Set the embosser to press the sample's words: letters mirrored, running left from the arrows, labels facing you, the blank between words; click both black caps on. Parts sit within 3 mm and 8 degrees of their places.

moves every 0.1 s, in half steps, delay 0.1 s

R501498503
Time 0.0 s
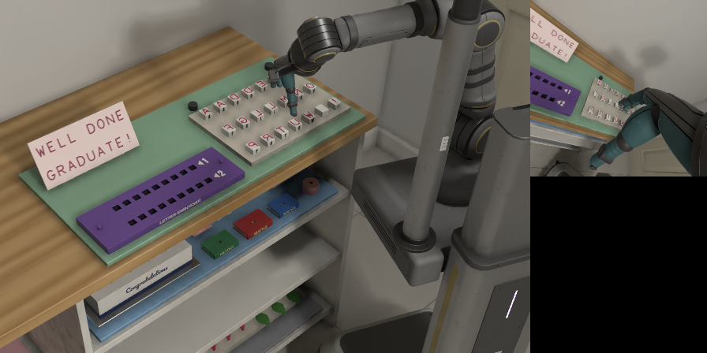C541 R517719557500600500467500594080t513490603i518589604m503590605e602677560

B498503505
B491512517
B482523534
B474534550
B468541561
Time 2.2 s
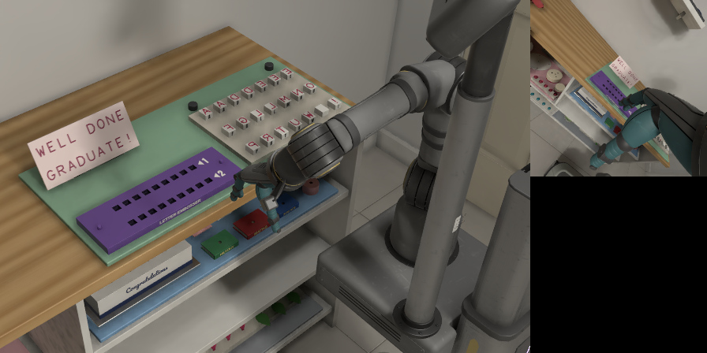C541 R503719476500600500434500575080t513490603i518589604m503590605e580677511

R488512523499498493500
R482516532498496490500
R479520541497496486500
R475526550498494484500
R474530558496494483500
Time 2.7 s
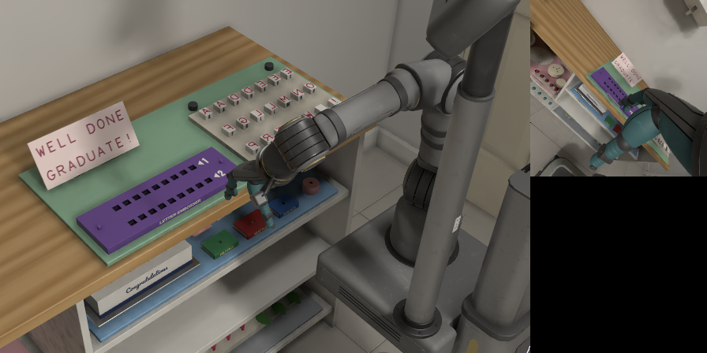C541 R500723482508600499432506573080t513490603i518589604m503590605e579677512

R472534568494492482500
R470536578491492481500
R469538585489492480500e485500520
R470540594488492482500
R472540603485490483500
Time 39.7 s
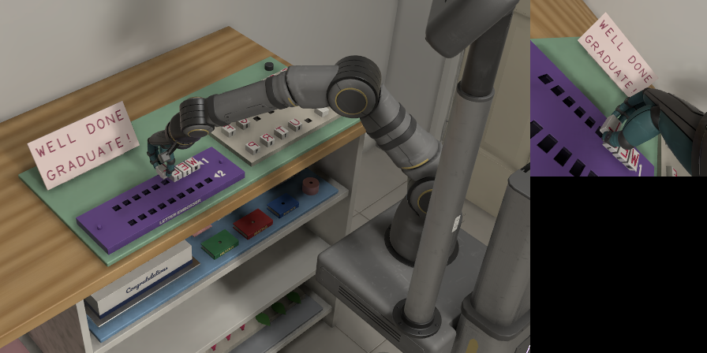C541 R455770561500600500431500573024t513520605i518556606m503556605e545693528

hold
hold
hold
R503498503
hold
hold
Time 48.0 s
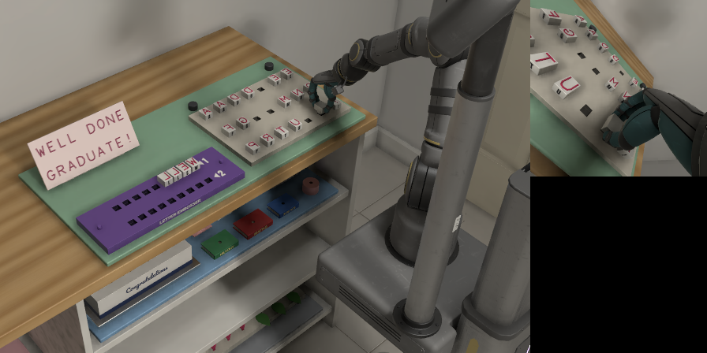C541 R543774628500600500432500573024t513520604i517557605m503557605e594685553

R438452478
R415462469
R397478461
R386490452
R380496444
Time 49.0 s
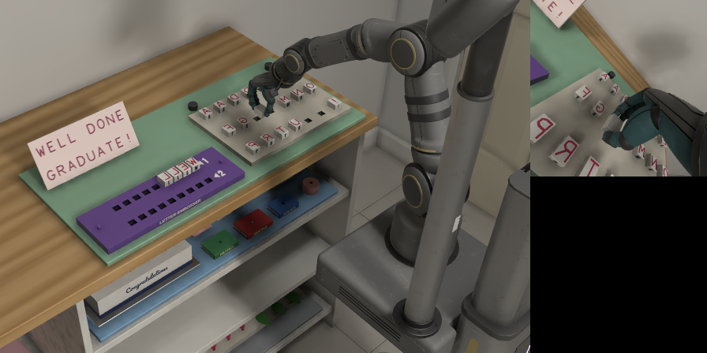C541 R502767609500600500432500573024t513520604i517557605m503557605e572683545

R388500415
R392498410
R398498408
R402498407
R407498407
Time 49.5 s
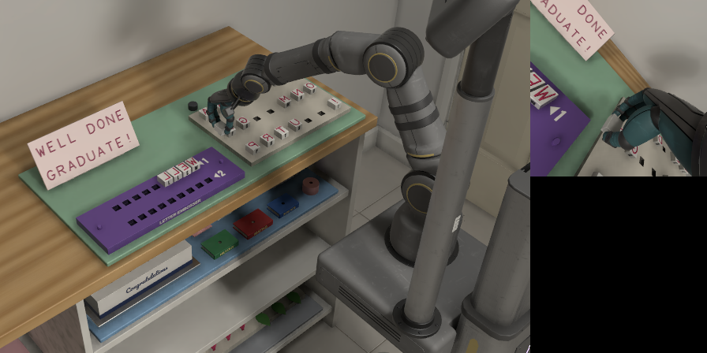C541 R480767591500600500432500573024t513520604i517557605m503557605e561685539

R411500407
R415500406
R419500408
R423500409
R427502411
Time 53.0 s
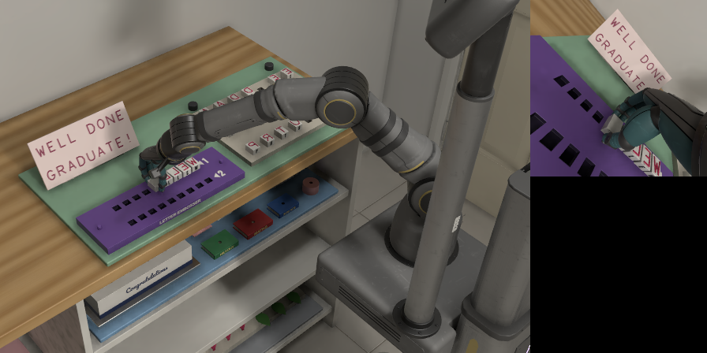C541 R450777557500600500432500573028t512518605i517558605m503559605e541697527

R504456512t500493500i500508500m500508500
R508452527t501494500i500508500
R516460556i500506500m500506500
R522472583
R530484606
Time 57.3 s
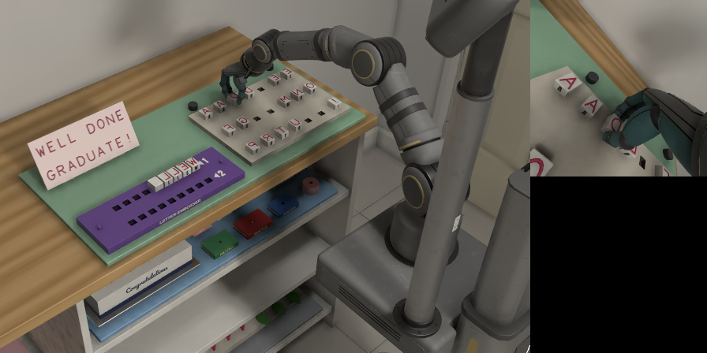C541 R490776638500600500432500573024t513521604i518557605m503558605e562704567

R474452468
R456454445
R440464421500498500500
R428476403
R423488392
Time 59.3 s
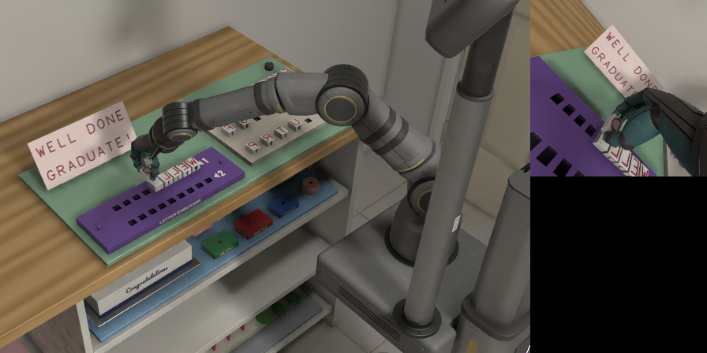C541 R446770554500600500431500573024t513521604i518557605m503558605e540698527

hold
hold
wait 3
Rt501508499
R501498503
hold
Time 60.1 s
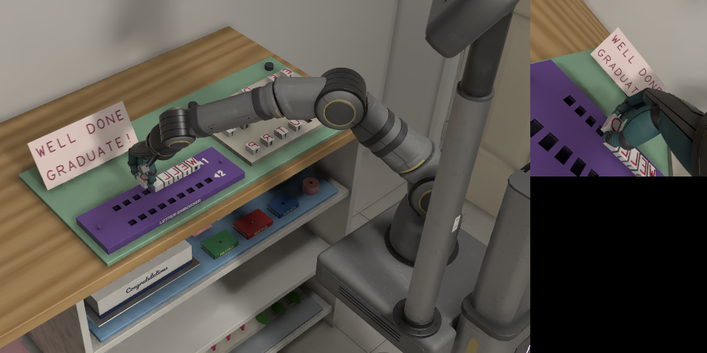C541 R446770552500600500431500573024t513521604i518557605m503558605e540698527

hold
hold
R503500503
R503506503
R503510503
R501512503
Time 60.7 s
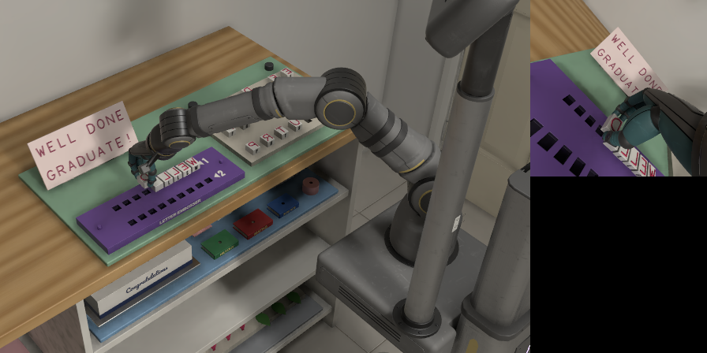C541 R446771553500600500431500573024t513521605i518557605m503558605e540698527

R501514503
R501514503
R502514501
R502514501
R502514501
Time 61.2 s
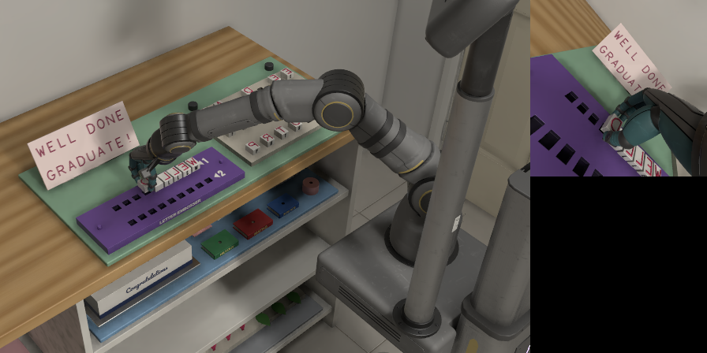C541 R446774552500600500431500573024t513521605i518557605m503558605e539699527

R501514503
R501514503
R501512503
hold
hold
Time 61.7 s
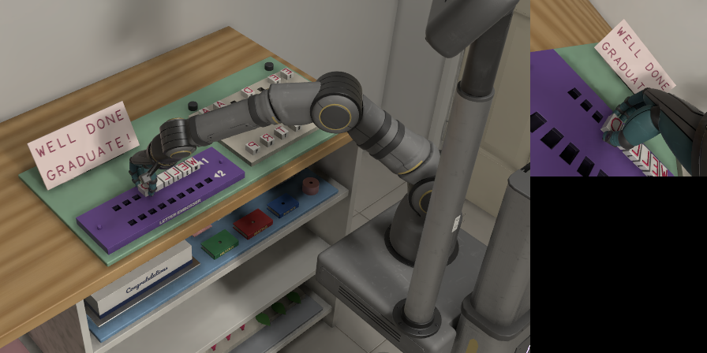C541 R446777553500600500431500573024t513521605i518557605m503558605e538700526

hold
Rt501506499
R502498501t500502500i500498500m500499500
Rt500499500i500501500m500501500
R502494501t500499500
R501484503t500498500i500502500m500502500
R503468503t500498500i500503500m500503500
R505456513t500495500i500505500m500505500
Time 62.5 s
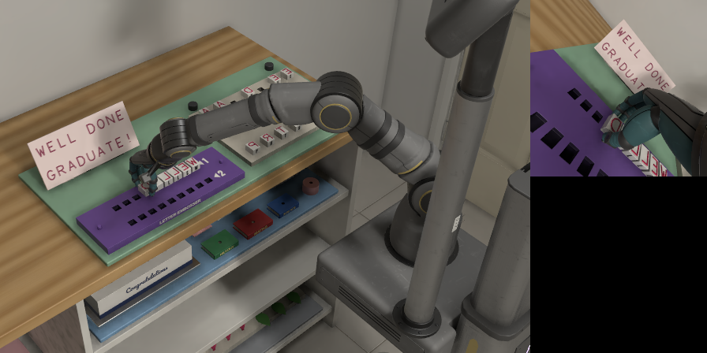C541 R446775553500600500431500573028t513518605i518560605m503560605e539699527

R512452524t500492500i500507500m500507500
R521462548t500494500i500506500
R534476570
R545488590
R552494604
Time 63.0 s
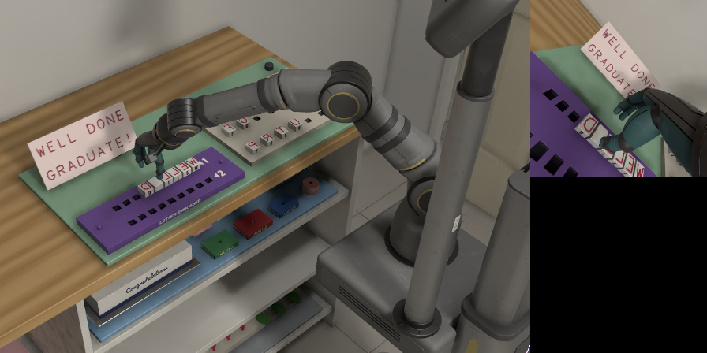C541 R450768562500600500431500573042t513512605i518567605m503567605e543695531

R560498612
R565500616
R570498618
R576498620
R580498620
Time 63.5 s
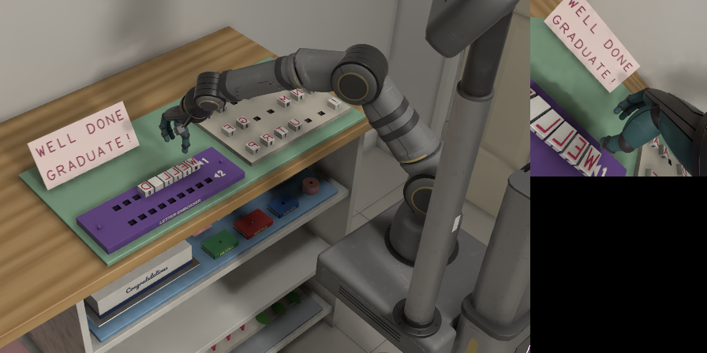C541 R463768585500600500431500573042t513512605i518567605m503567605e550692539

R585500620
R589498619
R592498616
R598498614
R603500612
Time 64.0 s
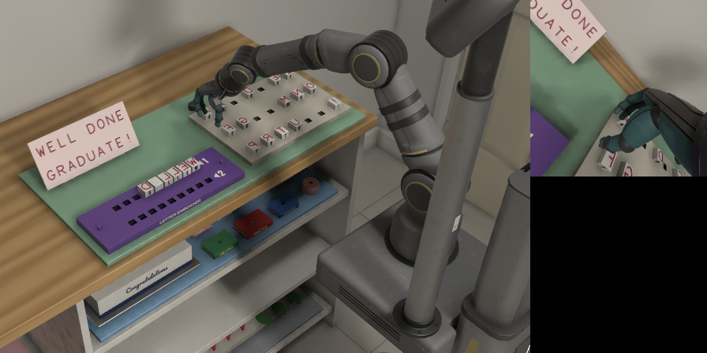C541 R481768609500600500431500573042t513512605i518567605m503567605e560690549

R606498609
R609498604
R611498598
R612500594
R615500589
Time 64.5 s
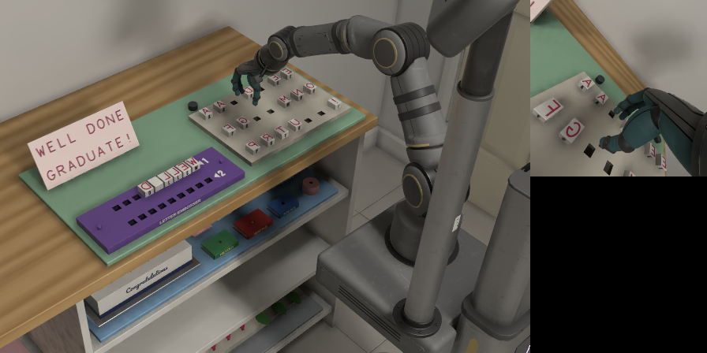C541 R503768629500600500431500573042t513512605i518567605m503567605e572691559

R614500584
R613504577e567518537
R613510573e565522536
R610516568e564524533
R604520563e557526530
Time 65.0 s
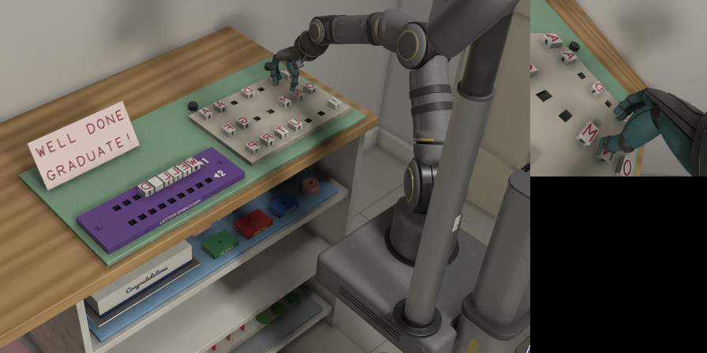C541 R526769645500600500431500573042t513512605i518567605m503567605e585694566

R584522548500502500500e546524526
R563518535
R537512520
hold
hold
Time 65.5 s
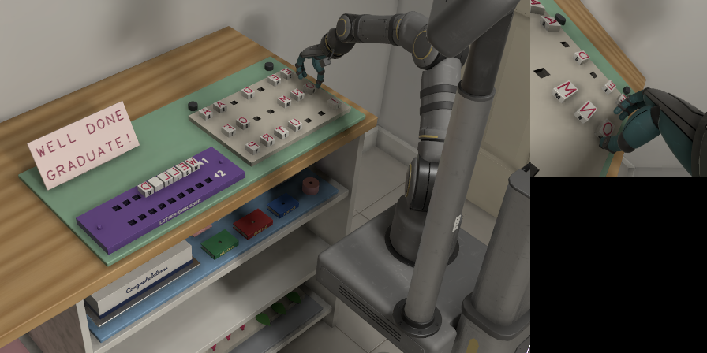C541 R538773652500600500432500573042t513512605i518567605m503567605e592698570

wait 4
R498500499
hold
R498500499
hold
hold
R498512499t500507500i500495500m500495500
R497524501
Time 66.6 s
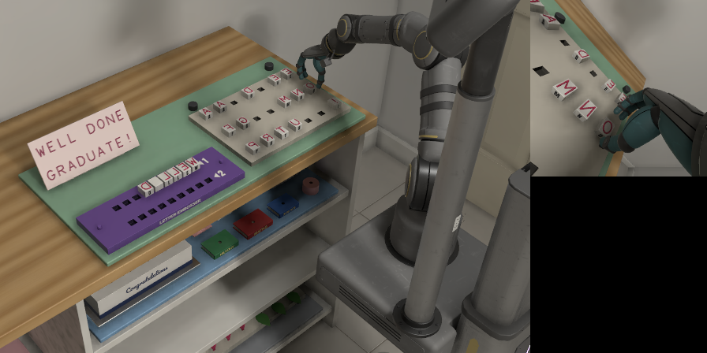C541 R538773652500600500432500573041t513513605i518566605m503566605e591698570

R497532501t500507500i500495500m500495500
R499530502t500506500i500494500m500495500
R500520500t500505500i500494500m500495500
Rt500503500i500494500m500495500
Rt500500499i500494500m500495500
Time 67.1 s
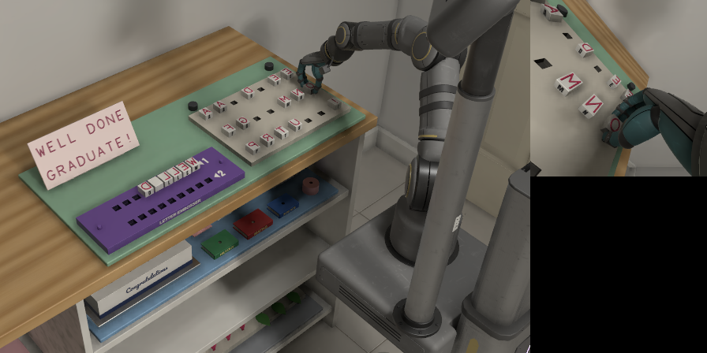C541 R538778652500600500432500573025t513520605i518558606m503558605e591700571

Rt500503499i500498500m500499500
Rt500508498i500497499
Rt501512498i500496499m500499499
Rt501511498i500496498
Ri499495499m501497499
Rt501509498
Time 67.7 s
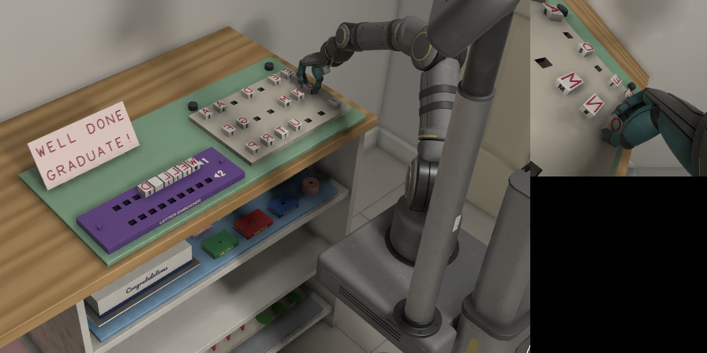C541 R538778652500600500432500573024t513521605i518557606m504558605e591700571

hold
R500492500
R500480500
R494464498
R485454494
R468450484
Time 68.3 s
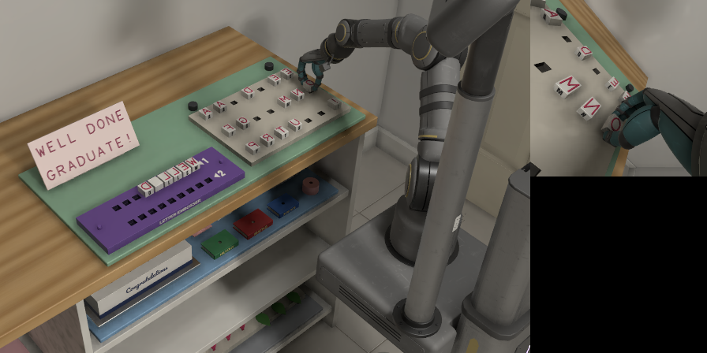C541 R537774652500600500432500573024t513521604i517558606m504558605e591698570

R445452471
R423462457
R406476446
R397488440
R391494435
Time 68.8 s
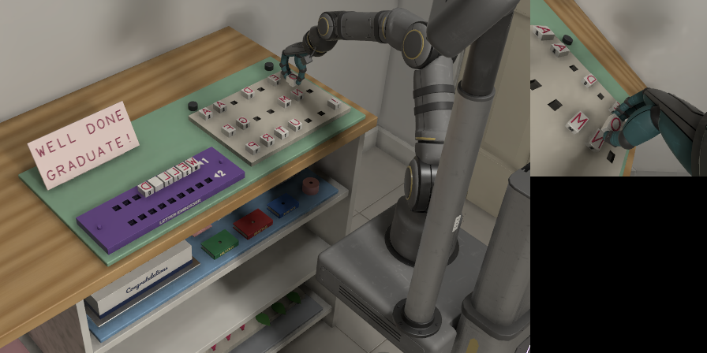C541 R522767643500600500432500573024t513521604i517558606m504558605e583693565

R391498429
R389500423
R389500417
R389500413
R391500407
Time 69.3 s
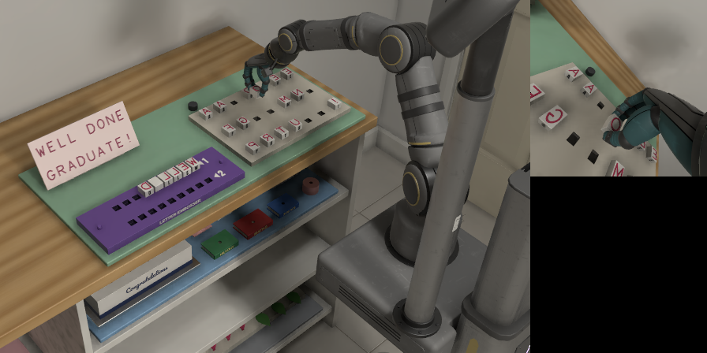C541 R500767628500600500432500573024t513521604i517558606m504558605e570691558

R393498403
R397498399
R399498395
R402498392t501508498i500494498
R405500389
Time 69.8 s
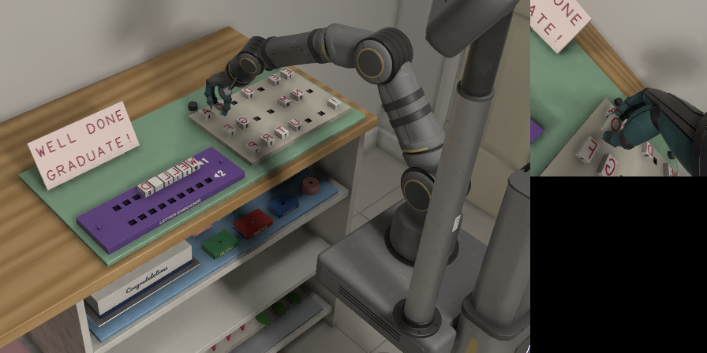C541 R478767608500600500432500573024t513521604i517557606m504558605e558691549

R411500387
R415500387
R419498386
R426500387
R430500386
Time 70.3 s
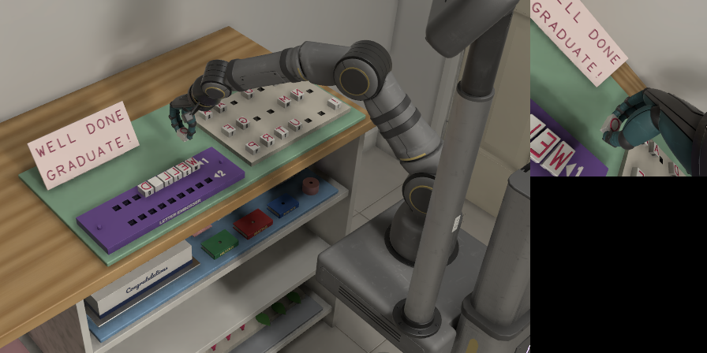C541 R461767585500600500432500573024t513521604i518557605m504558605e549693539

R434498388
R438500390e467520465
R441498391
R447504393
R450510397
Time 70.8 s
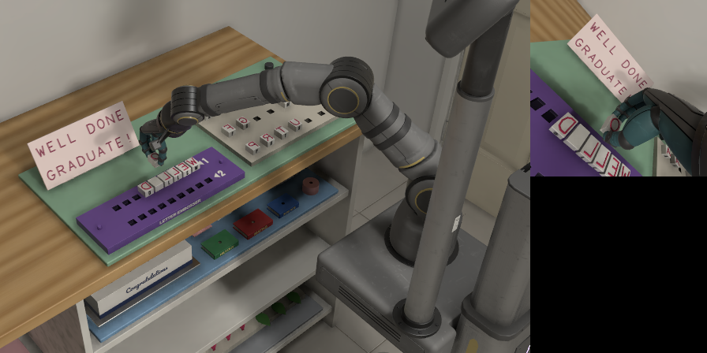C541 R448767562500600500432500573024t513521604i518557605m504558605e542697531

R458514409
R468516430
R480512455
R490508476
hold
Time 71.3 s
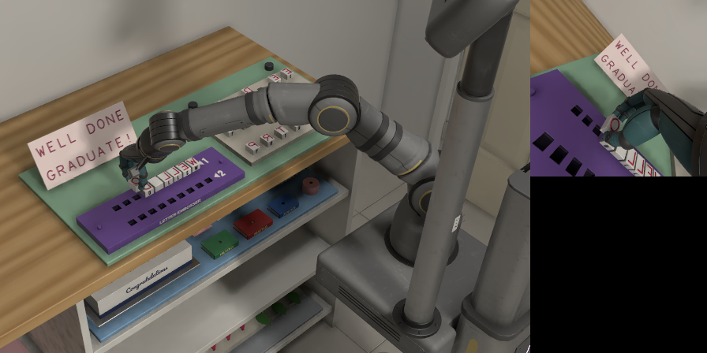C541 R441770548500600500432500573024t513521604i518557605m504558605e537702526

R501500498
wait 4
R503498503
hold
hold
hold
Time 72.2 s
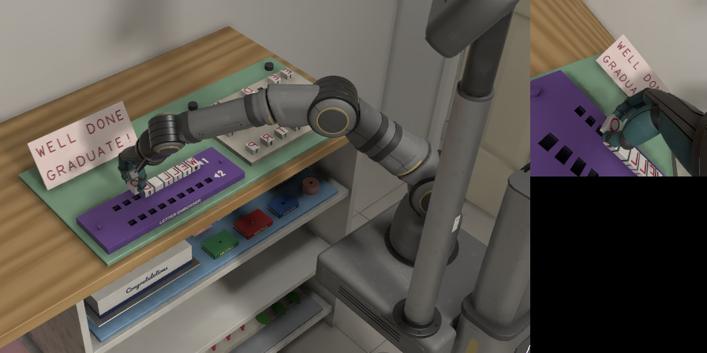C541 R441770548500600500432500573024t513521604i518557605m504558605e537702526

hold
R501500503
R501506503
R500510504
R500512504
R501514503
R501514503
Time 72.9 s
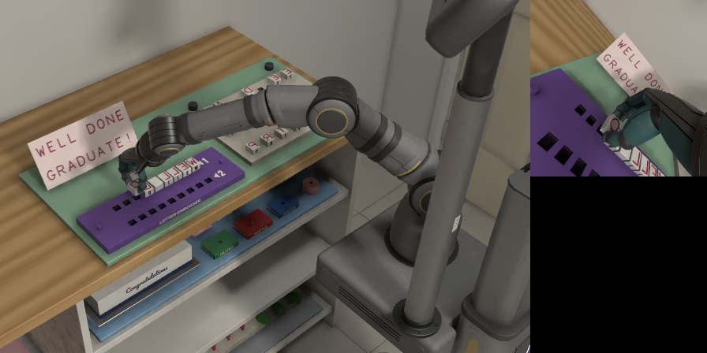C541 R441772549500600500432500573024t513521604i518557605m504558605e536702526

R502514501
R501514503
R502514501
R501514503
R502514501
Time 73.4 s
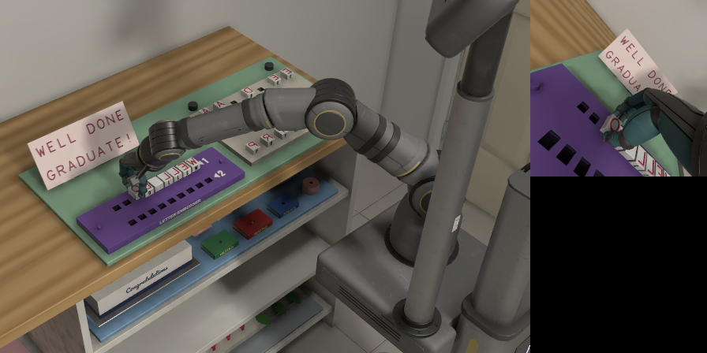C541 R441775549500600500432500573024t513521604i518557605m504558605e536703526

hold
hold
hold
Rt501507499i500496499m499497499
R501498503t500502500i500498500m500499500
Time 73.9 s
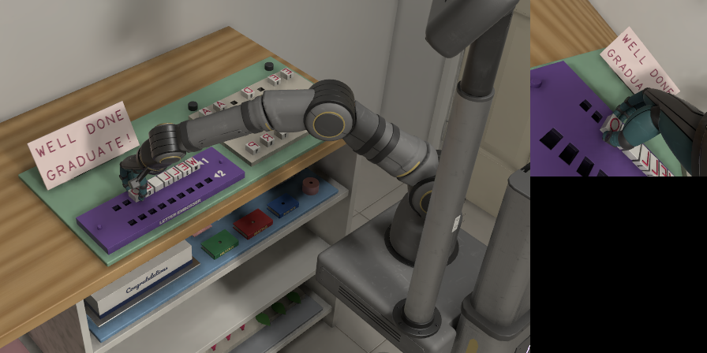C541 R441776549500600500432500573024t513521604i518557605m504558605e535703525

Rt500499500i500501500m500501500
R501496503t500499500m501502500
R502484501t500498500i500502500m500502500
R501470503t500498500i500503500m500503500
R504456510t500495500i500505500m500505500
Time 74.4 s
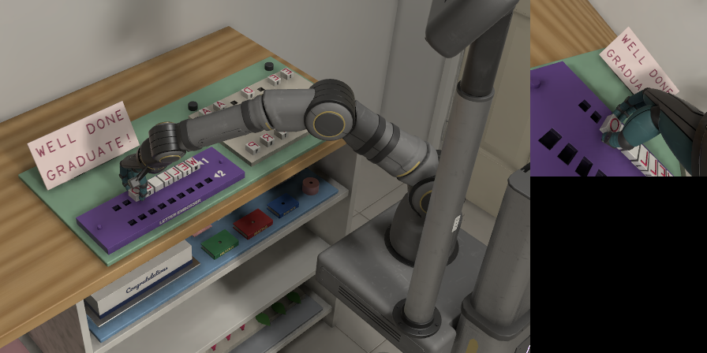C541 R441775549500600500432500573029t513518605i518559605m504560605e536703526

R510452522t500493500i500507500m500508500
R523464544i500506500m500506500
R535478567
R546492586t499498500i500502500
R552496600
